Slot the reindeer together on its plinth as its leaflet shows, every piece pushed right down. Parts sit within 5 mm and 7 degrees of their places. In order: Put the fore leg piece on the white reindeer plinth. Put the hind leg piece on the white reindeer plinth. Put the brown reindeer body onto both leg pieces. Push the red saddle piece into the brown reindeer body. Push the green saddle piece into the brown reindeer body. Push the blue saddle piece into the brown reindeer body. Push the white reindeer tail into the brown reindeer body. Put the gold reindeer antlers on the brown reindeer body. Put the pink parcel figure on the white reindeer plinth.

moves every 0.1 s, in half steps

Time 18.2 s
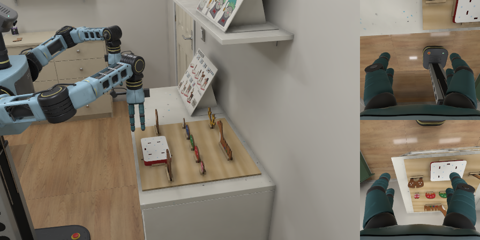C528 R453653540500600500488500599112t519434631i519566631m481566631r481434631e401610485 L418651644500600500512500401112t519566631i519434631m481434631r481566631e352608682

R498498498 L498498498
R498500502502500500500
R494504509506498501500
R489510526516496503500e502506500
R482516547527492506500e499504496
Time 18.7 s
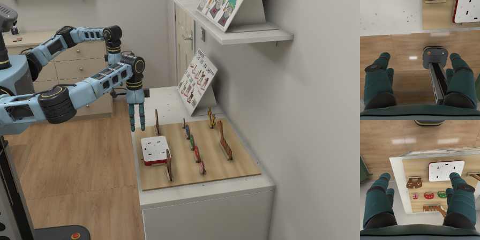C528 R453654542499600503487497599112t519434631i519566631m481566631r481434631e401610485 L418651644500600500512500401112t519566631i519434631m481434631r481566631e352608682

R474518568541492508500e499504494
R466518589555492511500e500512490 L496500499
R458512608566494516500e498514487
R453500623580500518500e499520484
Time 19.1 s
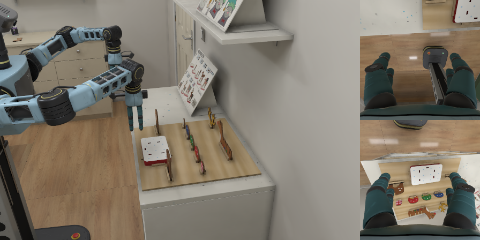C528 R448657556493595529484470594112t519434631i519566631m481566631r481434631e401611483 L418651644500600500512500401112t519566631i519434631m481434631r481566631e352608682

R453484631589510522500e496520479
R463466629596522528500e495522476
R482450619600538532500e493524474
R511440598599556536500e491524472
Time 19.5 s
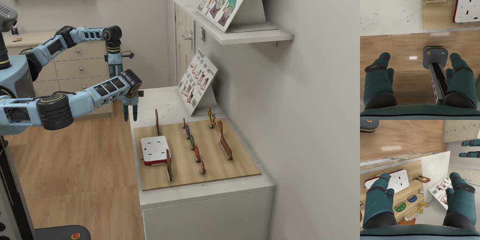C528 R441653579486567573499426567112t519434631i519566631m481566631r481434631e400614480 L418651644500600500512500401112t519566631i519434631m481434631r481566631e352608682

R544446566591576543500e488528467
R576468530579594551500e488532467
R598500491562608557500e488530469
R592532468544614564500
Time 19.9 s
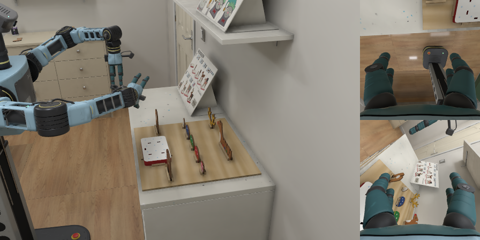C528 R452645589516526595542411517112t519434631i519566631m481566631r481434631e398618475 L418651644500600500512500401112t519566631i519434631m481434631r481566631e352609682

R564550456527610569500e492520480
R534546444515606568500e491508482
R518530414501602566500e485498472
R509518365487600565500e475492460
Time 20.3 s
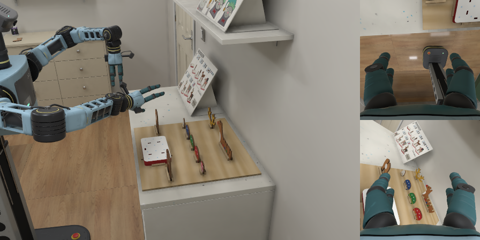C528 R463652579560530574569434470112t519434631i519566631m481566631r481434631e396620471 L418651644500600500512500401112t519566631i519434631m481434631r481566631e352608682

R493514323474592566500e463490443
R462516305463578572500e454486436
R423520309456558577500e450486437
R382516329453536580500e450488445 L498498498
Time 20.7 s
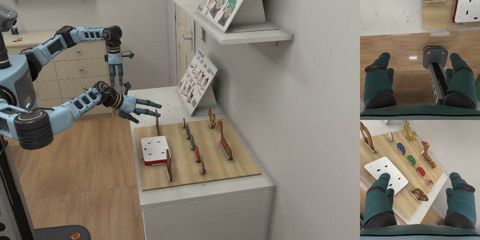C528 R459655549568565535571454446112t519434631i519566631m481566631r481434631e389618460 L418651644500600500512500401112t519566631i519434631m481434631r481566631e352608682

R355510352455518581500e451490451
R340498374459502579500e453492458
R340488394462492574500e460494465
R349480410468484567500
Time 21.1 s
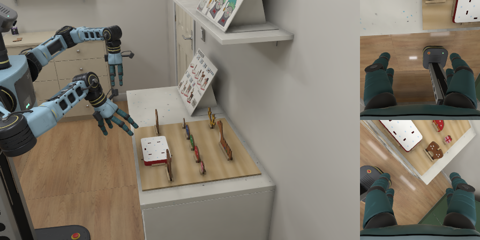C528 R434657526535593513583476450112t519434631i519566631m481566631r481434631e380617451 L418651644500600500512500401112t519566631i519434631m481434631r481566631e352608682

R367476424474482558500
R388476438478482549500
R414478452484484538500
R439484467489488526500
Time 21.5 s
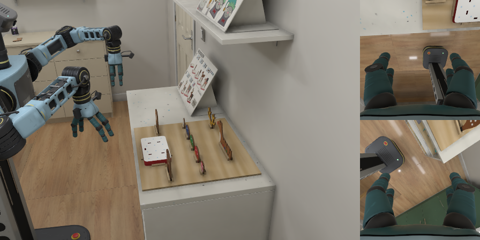C528 R414653514507600503592495461112t519434631i519566631m481566631r481434631e374616447 L418651644500600500512500401112t519566631i519434631m481434631r481566631e352608682

R465490481
R483494492496496507500
hold
hold
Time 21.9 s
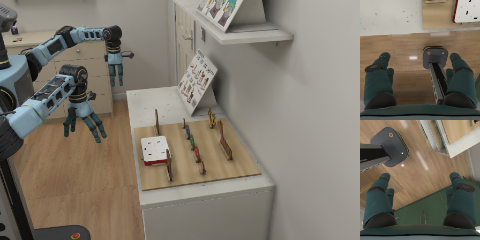C528 R409652512500600500593500464112t519434631i519566631m481566631r481434631e373616447 L418651644500600500512500401112t519566631i519434631m481434631r481566631e352608682

hold
hold
hold
R496498499
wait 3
B501501501
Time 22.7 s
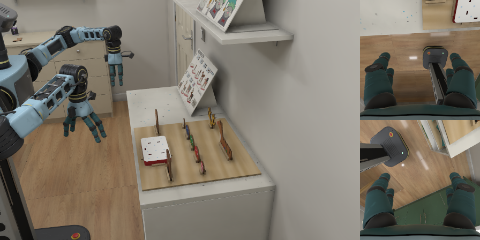C528 R409652512500600500593500464112t519434631i519566631m481566631r481434631e373616447 L418651644500600500512500401112t519566631i519434631m481434631r481566631e352608682

B506504508
R498500500 B515510519
B525517532
B534524545
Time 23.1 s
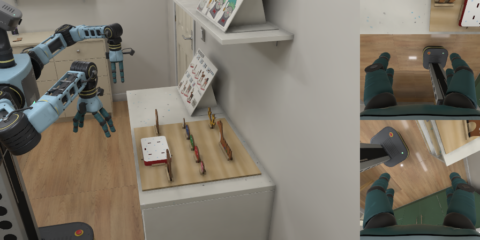C528 R418652523500600501596500470112t519434631i519566631m481566631r481434631e384616455 L418650655500600500519500402112t519566631i519434631m481434631r481566631e351608688

B541530555
B547535563
B551538569
B553540572
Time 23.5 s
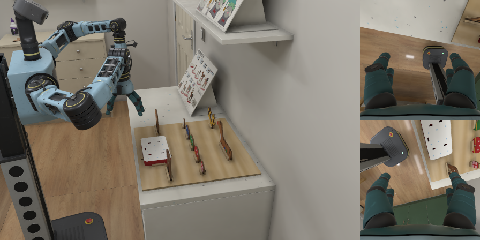C528 R442652563500600500599500489112t519434631i519566631m481566631r481434631e419616486 L417651693500600500537500407112t519566631i519434631m481434631r481566631e345608710

B553540572
B551538569
B547535564
B542531557
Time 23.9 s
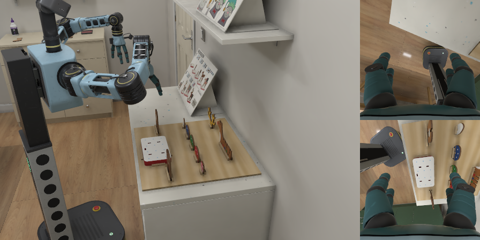C528 R457652607500600500600500509112t519434631i519566631m481566631r481434631e450616528 L407651730500600500554500416112t519566631i519434631m481434631r481566631e333608732

B535526548
B527519536
B517512523
hold
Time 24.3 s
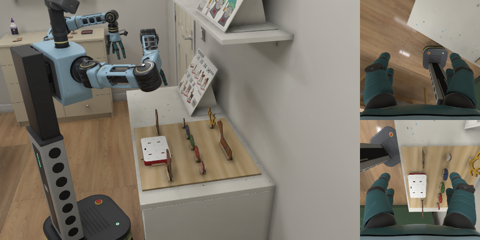C528 R461652629500600500598500518112t519434631i519566631m481566631r481434631e463616553 L399652747500600499562499422112t519566631i519434631m481434631r481566631e324608744

hold
hold
hold
hold
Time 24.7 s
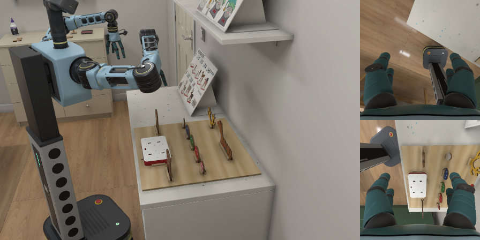C528 R460652627500600500598500518112t519434631i519566631m481566631r481434631e464616554 L399651745500600500562500421112t519566631i519434631m481434631r481566631e324608744

R500500506
hold
hold
hold
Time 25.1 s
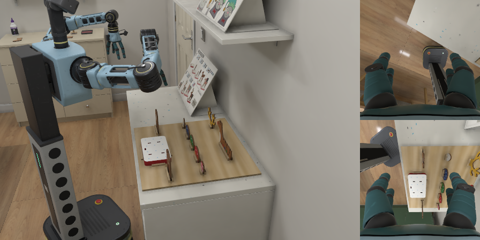C528 R460652628500600500598500518112t519434631i519566631m481566631r481434631e464616554 L400651745500600500562500421112t519566631i519434631m481434631r481566631e324608744

hold
hold
hold
E492501
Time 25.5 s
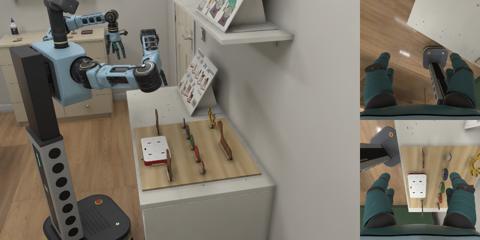C528 R461652628500600500598500518112t519434631i519566631m481566631r481434631e464616554 L400651745500600500562500421112t519566631i519434631m481434631r481566631e324608744

E470505
E437511
E403516
E377521
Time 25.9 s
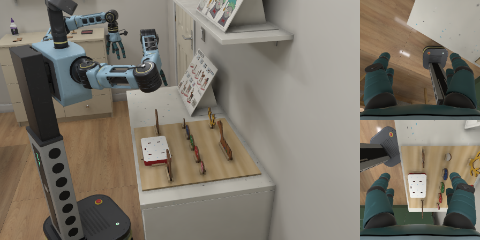C528 R461652628500600500598500518112t519434631i519566631m481566631r481434631e464616554 L400651745500600500562500421112t519566631i519434631m481434631r481566631e324608744

E364523
E366523
E383519
E415514
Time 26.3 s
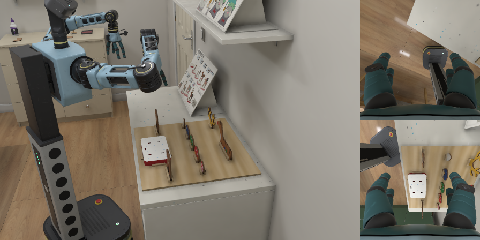C528 R461652628500600500598500518112t519434631i519566631m481566631r481434631e464616554 L400651745500600500562500421112t519566631i519434631m481434631r481566631e324608744

hold
hold
hold
hold
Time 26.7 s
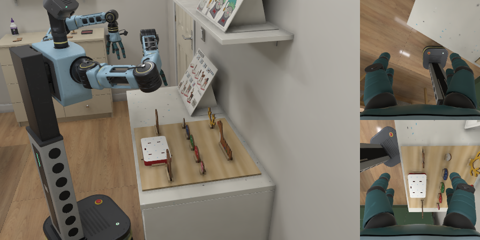C528 R461652628500600500598500518112t519434631i519566631m481566631r481434631e464616554 L400651745500600500562500421112t519566631i519434631m481434631r481566631e324608744

hold
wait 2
R509526506504500501500t500510500i500491500m500491500r500509500
R519552513506500501500t500512500i500488500m500488500r500512500
R523574516506500501500t500511500i500489500m500489500r500511500
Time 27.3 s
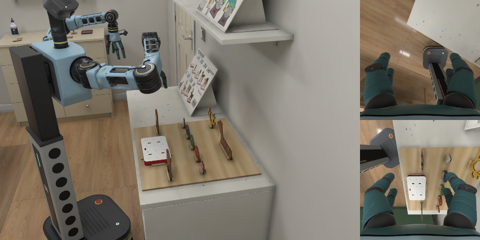C528 R462657629499600502598500518097t519444631i519557632m481557632r481443632e464617553 L399651745500600500562500421112t519566631i519434631m481434631r481566631e324608744

R521578512t500511500i500489500m500489500r500511500
R512556508504500499500t500511500i500489500m500489500r500511500
R505530503t500511500i500489500m500489500r500511500
Rt500511500i500489500m500489500r500511500
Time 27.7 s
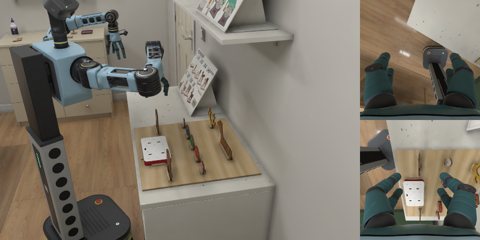C528 R465666631499600504598500518072t519457631i519545632m481545632r481455631e464620553 L400651745500600500562500421112t519566631i519434631m481434631r481566631e324608744

R498502498t500511500i500489500m500489500r500511500
Rt500511500i500489500m500489500r500511500
Rt500512500i500489500m500489500r500511500
Rt500507500i500488500m500488500r500512500
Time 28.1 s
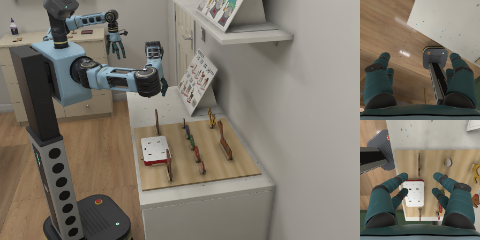C528 R465666631500600504598500518045t519471632i519532632m481532632r481467632e464620553 L400651745500600500562500421112t519566631i519434631m481434631r481566631e324608744

R498500498t500506499i500495499m500495499r500507499 L498500498
R498512498i500494499m500494499r500506499e500510502 L498512498e502512500
R498528498t500504499i500494499m500494499r500505499e500528502 L498528498e502530500
R500548498t500501500i500499500m500499500r500501500e500546502 L498548498e502548500
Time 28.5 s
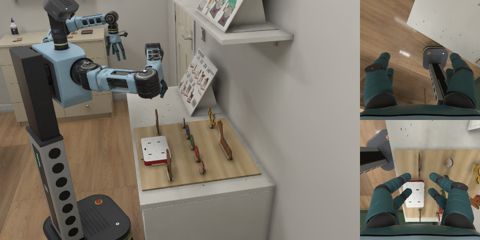C528 R465669631500600504598500518033t519476631i519525631m481525631r481475631e463622553 L399654745500600500562500421112t519566631i519434631m481434631r481566631e324610744

R500560500t500504500i500494499m500494499r500507499e500558502 L500560498e502560502
R500566500t500500501i500499500m500499500r500501500e500560502 L500566498e502560502
R498562498e500558502 L498562498e502558502
R498550498e500552502 L498550498e502552500
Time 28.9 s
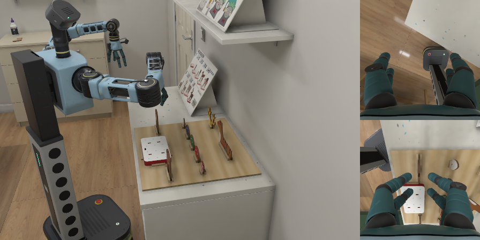C528 R465679631499600504598500518031t519476631i519523631m481523631r481477631e463631553 L400665745500600500562500421112t519566631i519434631m481434631r481566631e324620744

R498532498t500499500e500542502 L498532498e502542500
hold
hold
hold
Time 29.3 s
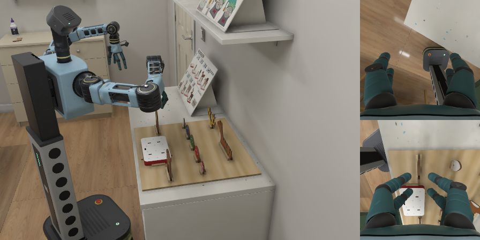C528 R465682631500600504598500518032t519476631i519523631m481523631r481477631e463637553 L400667745500600500562500421112t519566631i519434631m481434631r481566631e324625744

R498504498t500502499m500500501
R495522497t500506499i500496500m500496500r500504500
R495546497t500505500
R495572497t500504500i500496500m500495500
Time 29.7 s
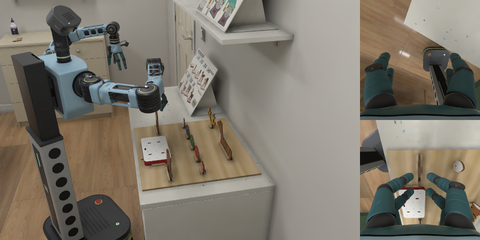C528 R464687631499600504598500518024t519481631i519520631m481521631r481479631e463638552 L400668745500600500562500421112t519566631i519434631m481434631r481566631e324625744

R495590497500500502500t500504500i500496500m500495500r500504500
R495588497t500504500i500496500m500495500r500504500
R495574497t500504500i500496500m500495500r500504500
R498546498t500504500i500496500m500495500r500504500
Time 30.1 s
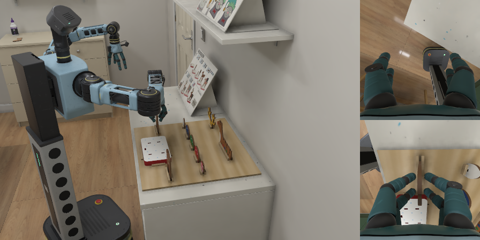C528 R464701630498600504598501518015t519485631i519516631m481515631r481484631e463642552 L400668745500600500562500421112t519566631i519434631m481434631r481566631e324625744

R498522498t500504500i500496500m500495500r500504500
Rt500504500i500496500m500495500r500504500
Rt500504500i500496500m500495500r500504500
R498500498t500504500i500496500m500495500r500504500
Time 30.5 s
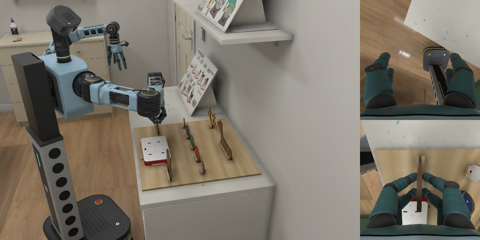C528 R464702630499600504598501518006t519490631i519512631m481510631r481488631e463642552 L400668745500600500562500421112t519566631i519434631m481434631r481566631e324625744

Rt500504500i500496500m500495500r500504500
Rt500499500i500496500m500500499r500504500
R498496498t500501500i500499500m500497499r500501500
R500474500t500511495i500486493m500483491r500514493
